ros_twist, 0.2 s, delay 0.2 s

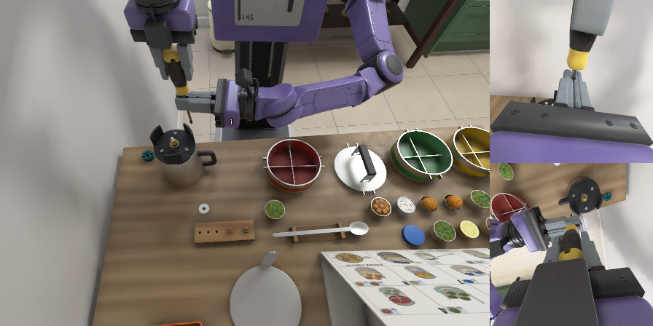R 508 -189 339, 0 0 -100, -2 -100 0, 33. L 508 -195 257, -2 -100 0, -100 2 0, 5. Base. Camera 895 -59 674, -50 0 -87, -2 100 1

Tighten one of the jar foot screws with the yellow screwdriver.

right_twist: {linear: {x: 0.000, y: 0.000, z: 0.000}, angular: {x: 0.00, y: 0.00, z: 0.00}}
right_gripper: {position: 0.023}
left_twist: {linear: {x: -0.001, y: 0.020, z: 0.000}, angular: {x: 0.00, y: 0.00, z: 0.00}}
left_gripper: {position: 0.047}
cmd_vel: {linear: {x: 0.000, y: 0.000}, angular: {z: 0.00}}
